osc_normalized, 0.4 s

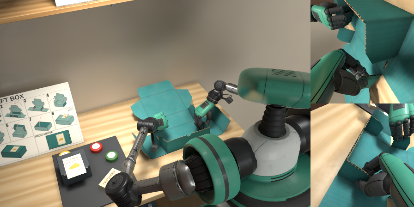R 493 -84 885, -17 0 -99, 2 100 0, 0, tips 17 42 124, 22 54 125, 4 54 125, -12 45 120, -28 50 109. L 577 142 917, 75 5 -66, 0 100 8, 0, tips 13 -40 123, 21 -52 125, 4 -52 125, -13 -51 121, -27 -50 109. Base. Camera -448 554 1912, 73 -30 -61, -41 -91 -4

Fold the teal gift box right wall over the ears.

[0.000, 0.000, 0.000, 0.000, 0.000, 0.000, 1.00, 0.000, 0.000, 0.000, 0.000, 0.000, 0.000, 0.000, 0.000, 0.000, 0.000, 0.000, 0.000, 0.000, 0.000, 0.000, -0.072, 0.001, -0.026, 0.063, -0.139, -0.003, 1.00, 0.009, -0.005, 0.000, -0.004, 0.007, -0.005, 0.000, 0.000, 0.000, -0.004, -0.006, 0.000, 0.000, 0.000, 0.000, 0.000, 0.000, 0.000]
